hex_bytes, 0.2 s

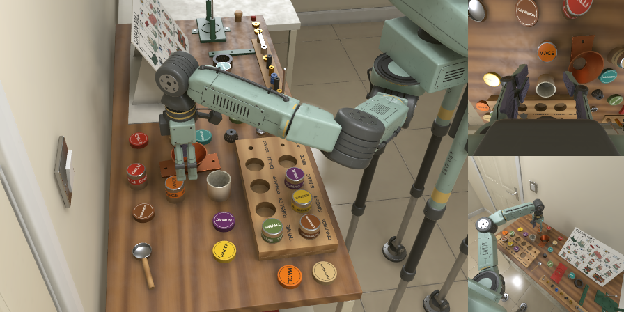R -102 848 855, 1 100 1, -14 -1 99, 64. Base. Camera 1817, 1 70 72, 100 -1 0

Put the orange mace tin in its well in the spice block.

9108108CC80080080076B800800800
